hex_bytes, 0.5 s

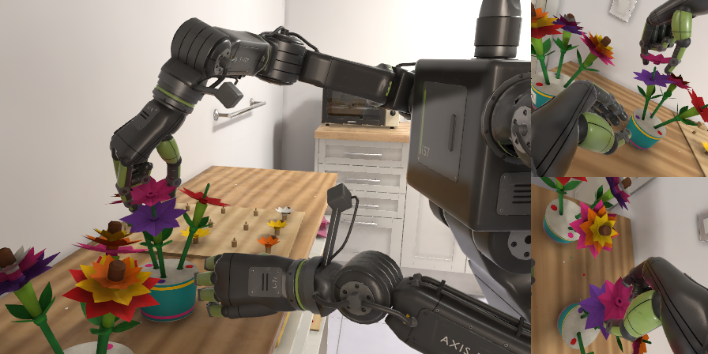R -163 198 693, 0 94 33, -81 19 -55, 26, tips 15 17 125, 15 73 126, 7 43 73, -10 40 65, -22 39 58. L -52 289 642, -36 40 84, 93 16 32, 11, tips 15 -34 124, 21 -60 125, 4 -60 125, -12 -60 122, -28 -62 109. Base. Camera 419, 0 23 97, 100 -1 0

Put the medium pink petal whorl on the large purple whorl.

7F97FA880800800800BF1800800800800800800800800800800800800800800800800800800800800800E2C800800800800800800800800800800800800800800800800800800
